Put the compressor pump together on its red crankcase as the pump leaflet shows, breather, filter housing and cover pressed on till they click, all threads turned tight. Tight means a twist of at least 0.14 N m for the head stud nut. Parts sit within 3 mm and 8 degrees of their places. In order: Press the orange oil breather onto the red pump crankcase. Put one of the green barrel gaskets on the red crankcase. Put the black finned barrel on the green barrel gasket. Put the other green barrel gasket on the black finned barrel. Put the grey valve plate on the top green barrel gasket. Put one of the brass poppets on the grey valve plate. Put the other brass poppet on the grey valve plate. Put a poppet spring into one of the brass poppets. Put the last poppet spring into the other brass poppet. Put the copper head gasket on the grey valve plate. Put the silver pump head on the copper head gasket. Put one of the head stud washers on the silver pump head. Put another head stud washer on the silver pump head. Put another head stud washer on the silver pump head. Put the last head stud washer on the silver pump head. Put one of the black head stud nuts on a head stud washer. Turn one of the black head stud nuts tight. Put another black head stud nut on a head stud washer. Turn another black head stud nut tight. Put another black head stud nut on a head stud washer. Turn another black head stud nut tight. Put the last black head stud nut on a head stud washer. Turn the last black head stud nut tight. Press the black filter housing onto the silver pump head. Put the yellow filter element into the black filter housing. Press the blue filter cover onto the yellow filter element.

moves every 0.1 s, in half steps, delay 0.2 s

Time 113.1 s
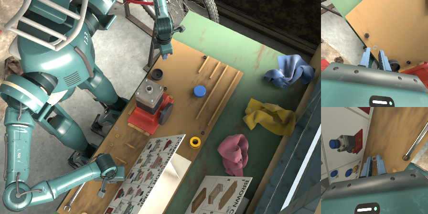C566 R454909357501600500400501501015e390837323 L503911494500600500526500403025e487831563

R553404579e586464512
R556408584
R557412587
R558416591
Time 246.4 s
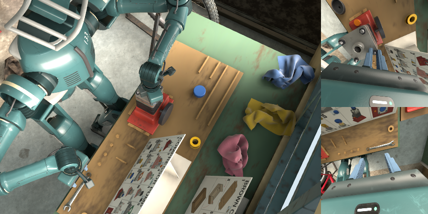C566 R428872348500600501449501414058e356828328 L492869420500600500525500403012e517817490

L500500500500618500500e501508498
L500500500500618500500
L500500500500618500500
L500500500499618502500
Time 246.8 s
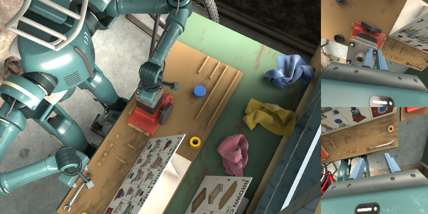C566 R428872348500600501449501414058e356828328 L492869420500600500444500417012e518819490

L500500500499618502500e501506502
L500500500500618500500
L500500500500618500500
L500500500500618500500
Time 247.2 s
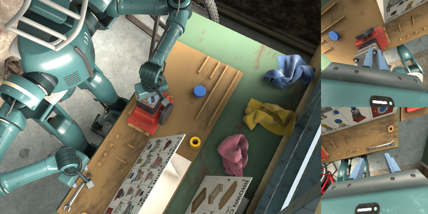C566 R428872348500600501449501414058e356827328 L492869420500600500401500486012e518821490

L500500500500618500500
L502500501500618500500e500504500
L502500501500618500500
L502500501500620500500
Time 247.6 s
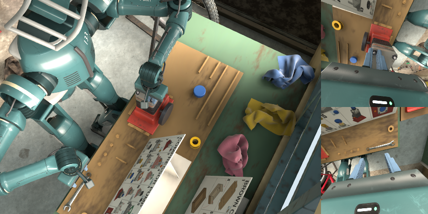C566 R428872348500600501449501414058e356827328 L491869420500600500424500565012e518823489

L502498501500618500500
L502498501500618500500
L502498499500618500500e501502502
L502498499498618499500
